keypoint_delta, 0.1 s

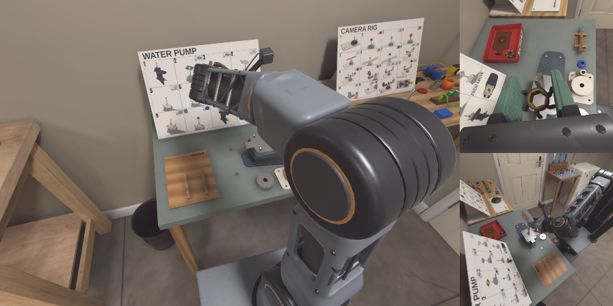R 94 342 489, 74 50 45, 53 -1 -85, 39. Base. Head -14 49. Camera 590, 0 75 66, 100 0 0

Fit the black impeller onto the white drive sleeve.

R507500504504500491494500508 B500500500
